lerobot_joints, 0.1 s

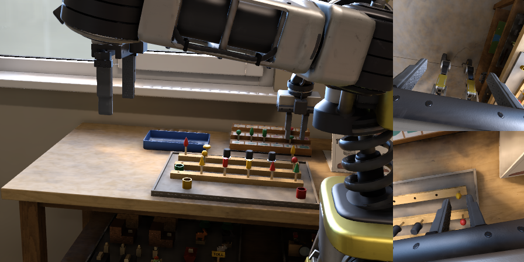R joints 57 132 -108 125 -106 41 -97, 83 -528 107, 1 -12 -99, -99 -11 0, 28. L joints 101 27 -86 104 -78 97 -102, 399 64 314, 0 0 -100, 0 -100 0, 110. Torso joints 459. Base. Camera 148 847 502, 14 -95 -28, -99 -16 4
{"right_j1.pos": 57.0, "right_j2.pos": 131.7, "right_j3.pos": -108.2, "right_j4.pos": 124.9, "right_j5.pos": -106.4, "right_j6.pos": 41.1, "right_j7.pos": -96.8, "right_grip.pos": 26, "left_j1.pos": 100.8, "left_j2.pos": 26.9, "left_j3.pos": -85.8, "left_j4.pos": 103.7, "left_j5.pos": -78.4, "left_j6.pos": 96.5, "left_j7.pos": -102.2, "left_grip.pos": 100, "t1.pos": 459.5, "forward.pos": 0.0, "left.pos": 0.0, "turn_left.pos": 0.0}

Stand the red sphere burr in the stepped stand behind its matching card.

{"right_j1.pos": 57.7, "right_j2.pos": 132.4, "right_j3.pos": -110.8, "right_j4.pos": 132.0, "right_j5.pos": -114.2, "right_j6.pos": 42.3, "right_j7.pos": -88.4, "right_grip.pos": 26, "left_j1.pos": 100.8, "left_j2.pos": 26.9, "left_j3.pos": -85.8, "left_j4.pos": 103.7, "left_j5.pos": -78.4, "left_j6.pos": 96.5, "left_j7.pos": -102.2, "left_grip.pos": 100, "t1.pos": 459.8, "forward.pos": 0.1, "left.pos": 0.0, "turn_left.pos": 0.0}
